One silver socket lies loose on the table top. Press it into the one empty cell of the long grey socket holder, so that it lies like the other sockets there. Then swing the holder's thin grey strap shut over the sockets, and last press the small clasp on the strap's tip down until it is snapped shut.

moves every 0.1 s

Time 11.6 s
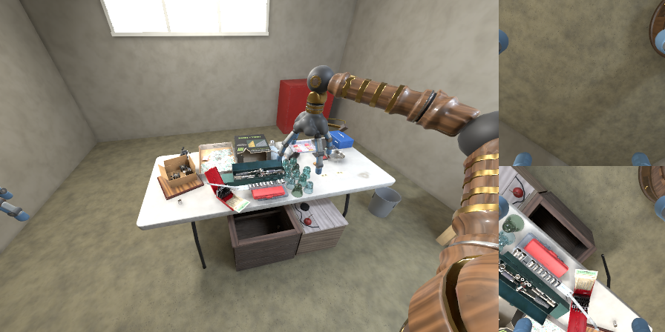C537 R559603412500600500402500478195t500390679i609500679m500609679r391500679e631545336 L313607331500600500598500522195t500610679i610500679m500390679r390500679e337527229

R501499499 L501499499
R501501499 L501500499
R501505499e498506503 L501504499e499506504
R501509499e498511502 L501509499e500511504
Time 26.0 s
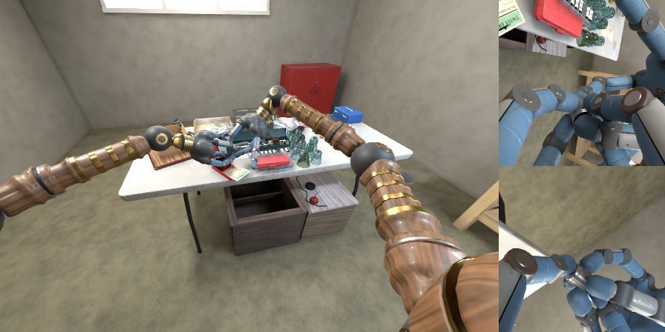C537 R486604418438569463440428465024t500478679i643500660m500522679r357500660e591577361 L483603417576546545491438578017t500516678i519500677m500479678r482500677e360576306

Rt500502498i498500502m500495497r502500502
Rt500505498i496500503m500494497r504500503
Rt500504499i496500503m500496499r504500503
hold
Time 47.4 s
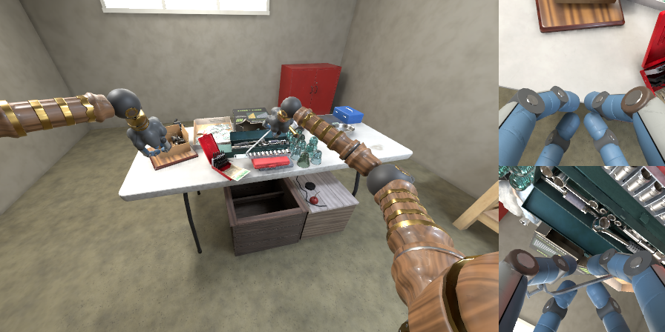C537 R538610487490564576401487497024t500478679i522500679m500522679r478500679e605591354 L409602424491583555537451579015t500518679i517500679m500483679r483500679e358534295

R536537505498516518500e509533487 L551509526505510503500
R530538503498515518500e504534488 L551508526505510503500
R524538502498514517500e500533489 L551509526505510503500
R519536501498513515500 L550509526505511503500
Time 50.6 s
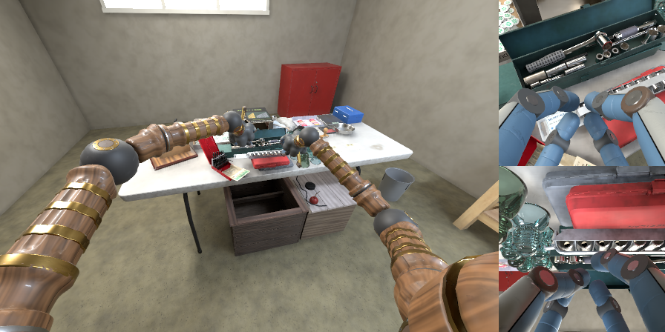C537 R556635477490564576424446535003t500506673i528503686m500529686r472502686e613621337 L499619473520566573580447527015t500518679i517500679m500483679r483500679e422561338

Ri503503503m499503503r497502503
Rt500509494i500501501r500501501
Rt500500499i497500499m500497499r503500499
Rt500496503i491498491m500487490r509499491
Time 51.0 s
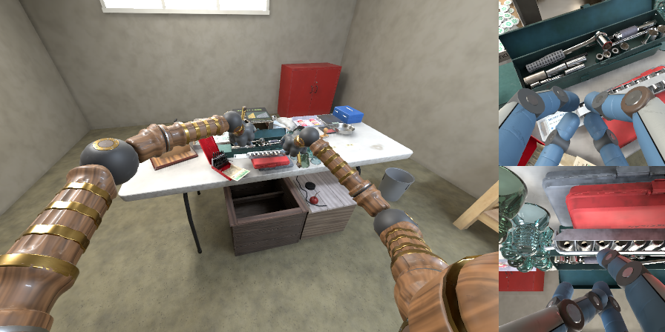C537 R556635477490564576424446535000t500525663i532505689m499533690r468504689e613621337 L499619473520566573580447527015t500518679i517500679m500483679r483500679e422561338

Rt500483512i495496471m501493471r505497470
Rt500480513i499495452m501501451r501497452
Rt500482512i511497453m501505454r489497453
Rt500482511i513498471m501500461r487499471
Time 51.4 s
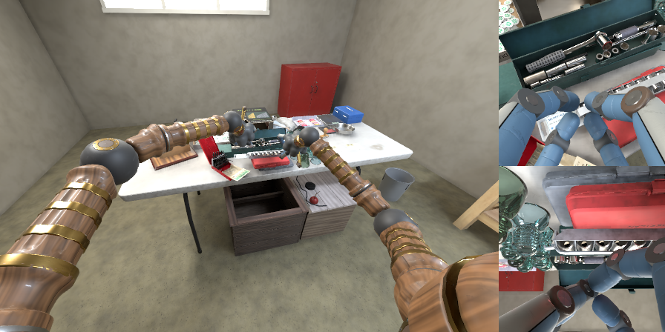C537 R556635477490564576424446535001t500509674i524500644m500529648r476500644e613621337 L499619473520566573580447527015t500518679i517500679m500483679r483500679e422561338

Rt500491504m500504485
Ri505500497m500504494r495500497
Rt500496502m500502498
R502497501498496497500i501500499 L502502500
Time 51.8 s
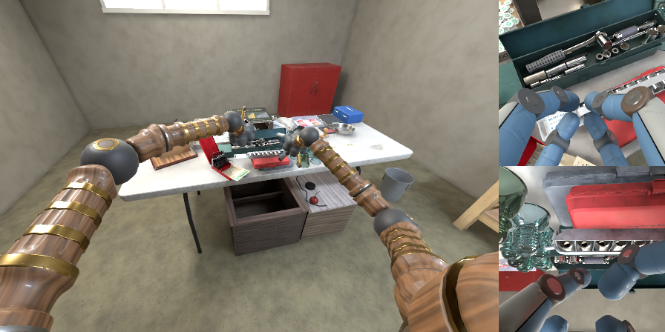C537 R556635477490564576424446535014t500500678i534500633m500534632r466500632e613621337 L499619473520566573580447527015t500518679i517500679m500483679r483500679e422561338

R506495505495490492500 L506507503
R511494511491484488500 L511513507
R515494515488478485500 L515517511
R516496516488475484500 L516518512
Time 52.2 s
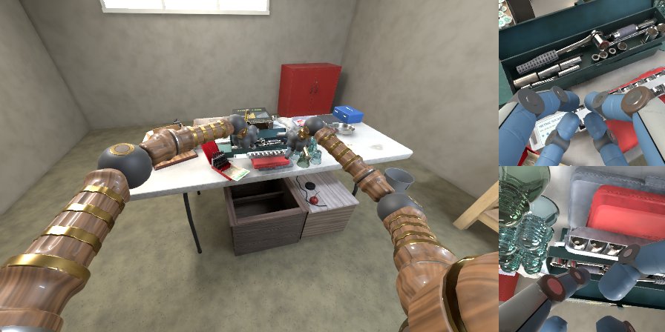C537 R561634482485575565409463522014t500500678i534500632m500534632r466500632e614607344 L503625477520566572580447527015t500518679i517500679m500483679r483500679e431566339

R515499514489475485500e482451527 L516517510
R513502513490476487500 L513516508501500500500
R513504511492478489500 L509516505
R509510509493481492500 L505515504
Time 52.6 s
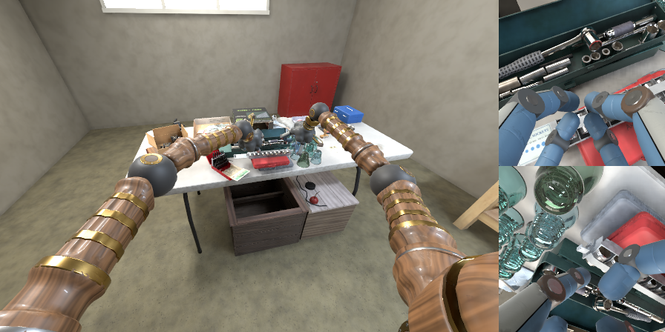C537 R567636487481587546402483490014t500500678i534500632m500534632r466500632e604589354 L509633481520566572580447526015t500518679i517500679m500483679r483500679e443573339

R506513505495489495500 L503514501
R502515501498496497500 L501513498
R502515499 L499510497
R502513498 L499507497
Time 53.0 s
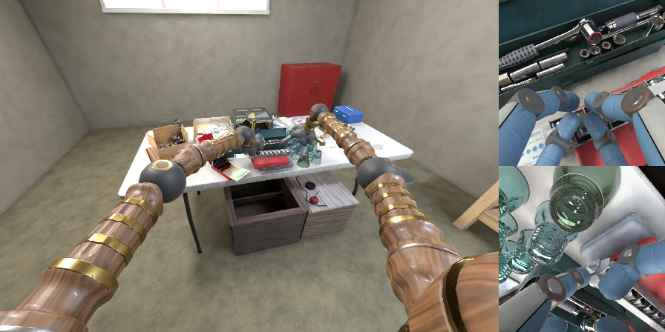C537 R569643489480590539403487480014t500500678i534500632m500534632r466500632e597587357 L510639482520566573580447526015t500518679i517500679m500483679r483500679e447577339

R501511498501500500500 L499504497
R501510498 L499505497
R500508499 L499505497r498499501
R498506499 L499505497m498497501r496498501
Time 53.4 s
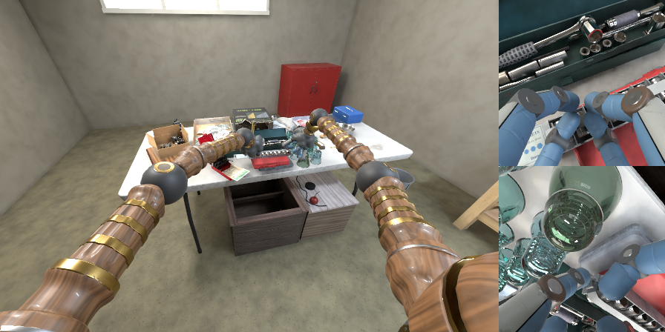C537 R569648489480590540403487480014t500500678i534500632m500534632r466500632e597590357 L510640483520566573580447526013t500518679i517500679m502485677r486502678e448578339

R496503498 Lm497496502
R495501498 Lm497495503r494497502
R495500498 Lm496493503r493496503
R494500498 Lm496493504r492495504
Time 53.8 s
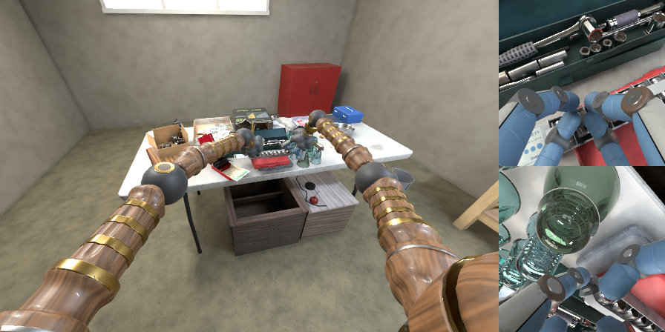C537 R568649489480590540403487480015t500499679i534500632m500534632r466500632e597591357 L510641483520566573580447526012t500518679i517500679m502486677r486502677e448579339

R495500498t500501500 Lm495492504
R496500498 Lm495491504r491495504
R496500498 Lm495491505r491495505
R497500499t500503499 Lm495490505r490494505
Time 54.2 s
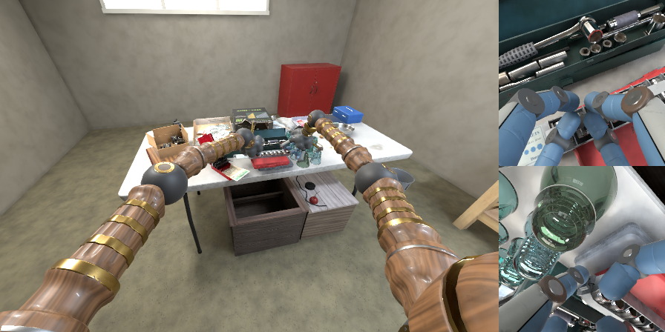C537 R567649489480589540403487480017t500497680i534500632m500534632r466500632e597592357 L510640483520565573580447526013t500518679i517500679m501485677r485501677e448578339

R501499499t500504498 L500505497
R505498500 Lm495490504r490494505
R505498500t500504498 Lm495489504r489494505
Rt500501499 Lm495489505
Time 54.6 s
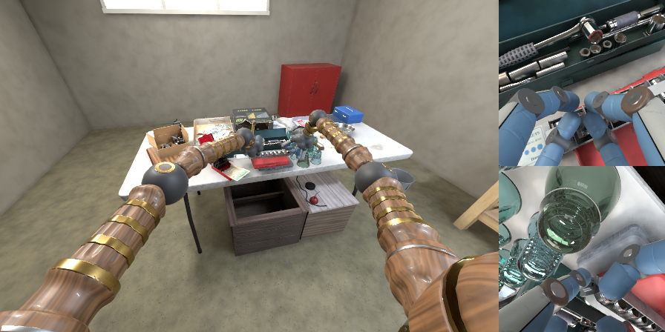C537 R569648489480590540403487480013t500501678i534500632m500534632r466500632e596591357 L510640483520565573580447526013t500518679i517500679m501485678r485501678e448578339

R500498499t500499500 L499506496m495489505r488494505
Lm495488505
Lm494488505r487494505
R499498498 L499505496t500502500i503500500m494485505r485494505
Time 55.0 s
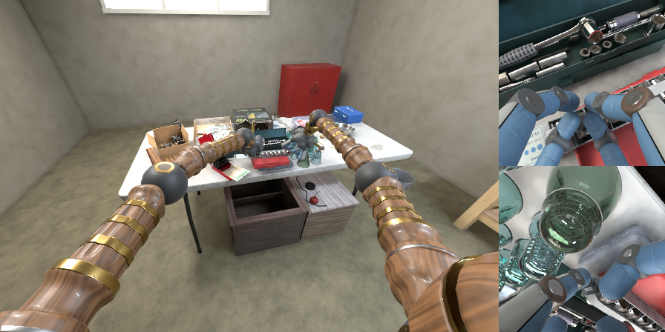C537 R569648490480590540403487480014t500500678i534500632m500534632r466500632e596591357 L510640483520565573580446526014t500518679i517500679m501484678r485501678e448578339

R500490498 L499496496t500508500i508500500m494478505r478494505
R501480498e498486504 L499486496t500513500i513500500m495471504r470494504
R501468496 L496474493t500517500i517500500m496466501r465496501
R502460492 L493464490t500515500i517500500m498469498r469498498
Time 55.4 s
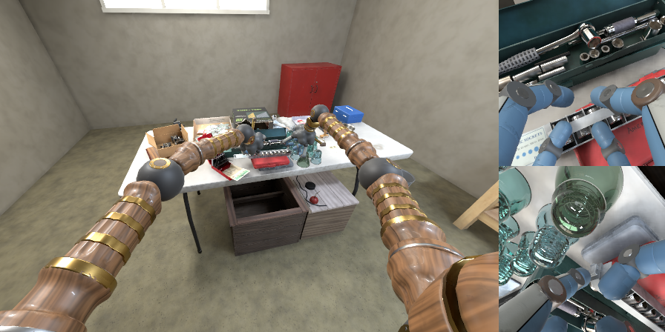C537 R569640489480590540403487480014t500500678i534500632m500534632r466500632e599586356 L510634482520566573581447526050t500530679i528500679m496460681r459495681e445574339

R502458481 L485463483t500510500m503492498r493503498
R503459470 L479469474m504507498r508505498
R504459462 L472473468m504513499r514505499
R504458456e535493481 L468475463m502510499
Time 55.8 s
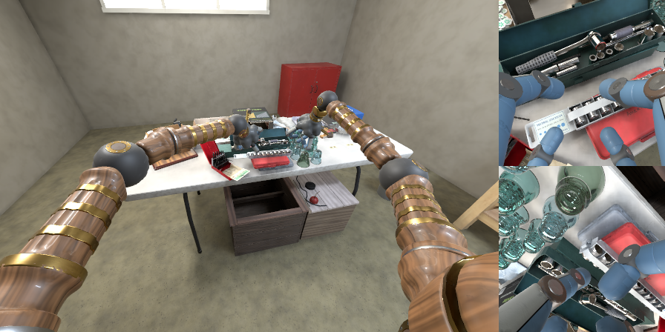C537 R571623478481589541403488481014t500500678i534500632m500534632r466500632e612584350 L502621472519565573580447526065t500540679i540500679m499455679r455499679e424562338

R504464460 L465476460m501505500r505501500
R503473469 L465476460
R501484482 L470481467
R500494493 L477486476e473486487
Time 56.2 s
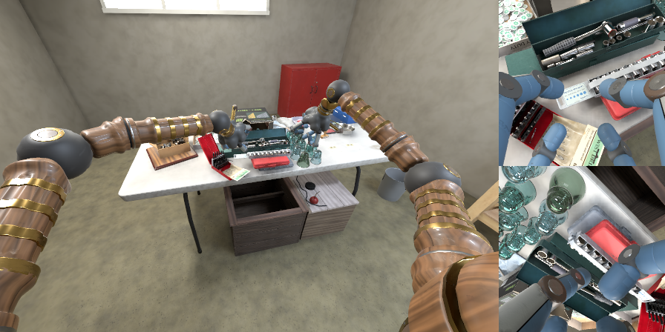C537 R573610465481589541403488481014t500500678i534500632m500534632r466500632e624582344 L488611457520565574580447526060t500540679i540500679m500460679r460500679e401551331

L487492485
hold
hold
hold
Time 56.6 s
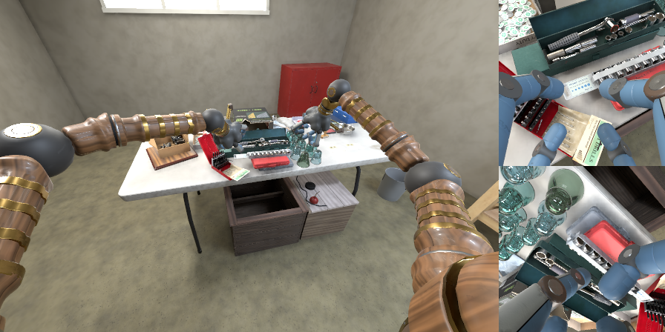C537 R573611464480590540403487480014t500500678i534500632m500534632r466500632e623582344 L485609453520566573581447526060t500540679i540500679m500460679r460500679e397548329

R499498498
hold
hold
R498499498 L498499499
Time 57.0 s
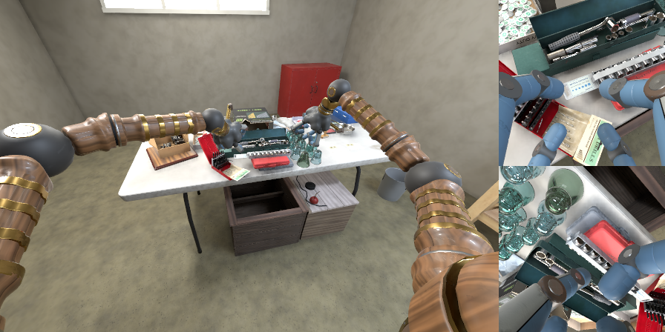C537 R573611464480590540403487480014t500500678i534500632m500534632r466500632e623582344 L484609453520566573580447526060t500540679i540500679m500460679r460500679e396548329

hold
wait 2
Rt500498501i501500501m500501501r500500501
Rt500478509i507500518m500507518r493500518
Rt500440513i530500541m500530541r470500541
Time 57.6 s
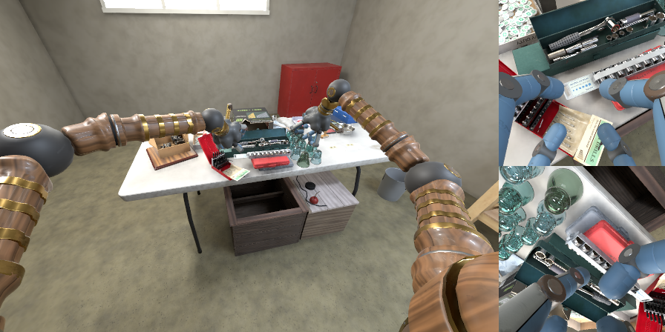C537 R572611464480590540403487480020t500496681i535500636m500535636r465500636e623582344 L484609453520566573580447526060t500540679i540500679m500460679r460500679e396548329

Rt500413505i560500544m500560544r440500544
Rt500416493i567500528m500567528r433500528
Rt500448489
Rt500473491i523500499m500523499r477500499
